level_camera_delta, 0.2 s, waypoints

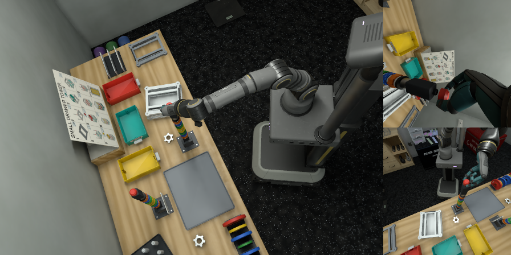R -263 1076 541, -18 71 68, -97 -2 -23, 11, tips 13 23 104, 14 56 105, 5 38 53. Base. Camera 2268, -15 92 37, 99 16 0

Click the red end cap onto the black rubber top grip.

R500504499501500500489t501510497i500490497m500500500 B500500500
